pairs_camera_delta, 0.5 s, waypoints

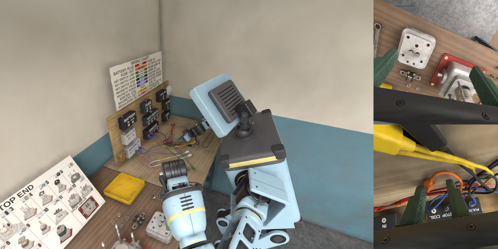R -59 118 1439, -72 41 56, -37 47 -81, 32. L -48 325 698, -4 86 52, -20 50 -84, 110. Base. Camera 870, 4 -85 -52

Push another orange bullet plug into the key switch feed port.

R: position x=+11 y=-23 z=-20 rotation rx=-0.3 ry=+0.4 rz=+0.1 | L: position x=+0 y=+0 z=+0 rotation rx=+0.1 ry=+0.4 rz=+0.1 | base forward=+0 left=+0 turn_left=+0.0
